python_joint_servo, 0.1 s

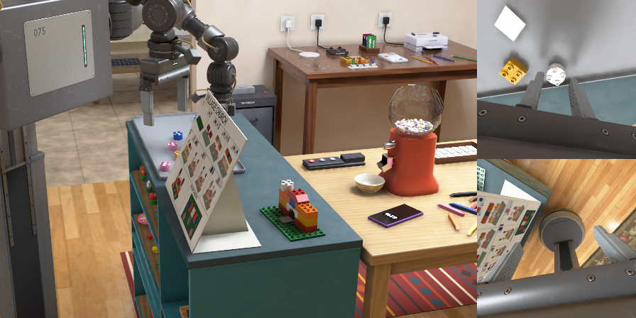R joints 141 -1 -131 108 -36 38 -161, 455 -38 363, 0 0 -100, 0 -100 0, 110. L joints 90 109 -123 105 -58 -8 107, 168 649 51, 0 0 -100, -39 92 0, 38. Torso joints 775. Base. Camera 1295 -1184 803, -47 81 -36, 86 51 2
right.servo_j([2.466, -0.026, -2.282, 1.883, -0.623, 0.659, -2.811])
right.gripper.move(0.110)
left.servo_j([1.563, 1.897, -2.146, 1.834, -1.005, -0.137, 1.868])
left.gripper.move(0.038)
torso.move(0.775)
base.move(0.000, 0.000, 0.000)

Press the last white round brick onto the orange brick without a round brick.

left.servo_j([1.566, 1.863, -2.229, 1.807, -0.922, -0.139, 1.868])
